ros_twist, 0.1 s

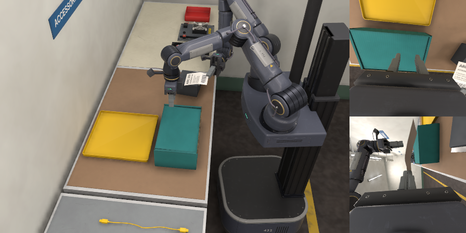R 339 -131 160, 45 89 -1, -1 -1 -100, 0. L 523 91 192, 0 0 -100, -16 -99 0, 38. Base. Camera 551 1307 1199, -2 -74 -67, -100 4 0

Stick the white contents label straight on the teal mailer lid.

right_twist: {linear: {x: 0.085, y: 0.199, z: 0.015}, angular: {x: 0.01, y: -0.01, z: 0.13}}
right_gripper: {position: 0.000}
left_twist: {linear: {x: 0.000, y: 0.000, z: 0.000}, angular: {x: 0.00, y: 0.00, z: 0.00}}
left_gripper: {position: 0.038}
cmd_vel: {linear: {x: 0.000, y: 0.000}, angular: {z: 0.00}}
